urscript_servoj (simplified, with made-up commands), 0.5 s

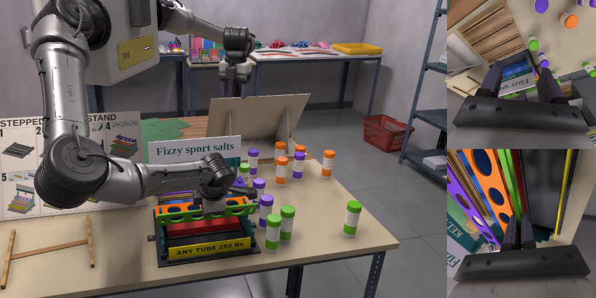R joints 40 49 -77 106 78 -63 20, 361 -174 131, -23 41 -89, 43 -77 -46, 5. L joints 58 50 -69 140 74 -102 -13, 331 189 349, 0 0 -100, 99 -13 0, 60. Torso joints 532. Base. Camera 619 -957 695, -25 87 -42, 96 28 2
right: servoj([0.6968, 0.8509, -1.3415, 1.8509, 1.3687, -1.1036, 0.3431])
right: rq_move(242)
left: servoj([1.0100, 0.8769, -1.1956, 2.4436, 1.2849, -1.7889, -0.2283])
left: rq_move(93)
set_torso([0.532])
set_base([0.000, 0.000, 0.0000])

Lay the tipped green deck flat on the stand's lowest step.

right: servoj([0.6020, 0.8312, -1.2299, 1.6049, 1.8344, -1.1238, -0.1096])
right: rq_move(254)
